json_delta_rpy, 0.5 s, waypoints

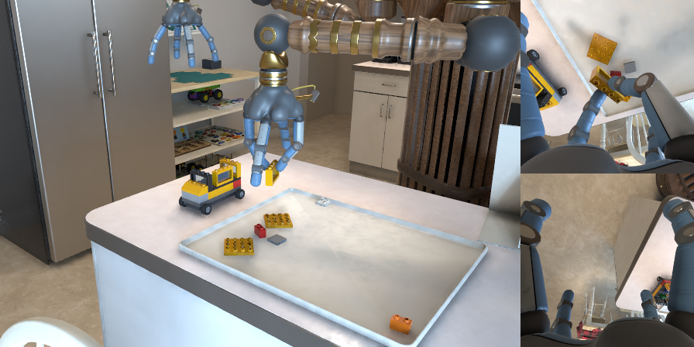R 752 -350 1232, 0 0 -100, 0 100 0, 195, tips 0 -110 179, 109 0 179, 0 109 179, -109 0 179. L 718 348 1078, -1 0 -100, -79 61 1, 12, tips 0 16 179, 131 0 168, 0 -16 179, -132 0 168. Base. Camera 1128 1309 1439, -35 -87 -35, -93 37 1

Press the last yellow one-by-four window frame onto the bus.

{"right": {"position": {"x": -0.5, "y": -0.4, "z": 0.6}, "ring": {"ring_x": 0.1, "ring_y": 0.0, "ring_z": 0.0}}, "left": {"position": {"x": 66.6, "y": -175.9, "z": -3.1}, "rotation": {"roll": 0.3, "pitch": 0.0, "yaw": -16.6}, "grip": 0.00, "thumb": {"thumb_x": 0.0, "thumb_y": -2.9, "thumb_z": -1.3}, "index": {"index_x": 0.1, "index_y": 0.0, "index_z": -0.1}, "middle": {"middle_x": 0.0, "middle_y": 5.6, "middle_z": -2.9}, "ring": {"ring_x": 0.0, "ring_y": 0.0, "ring_z": 0.1}}, "base": {"forward": -0.1, "left": 0.0, "turn_left": 0.0}}
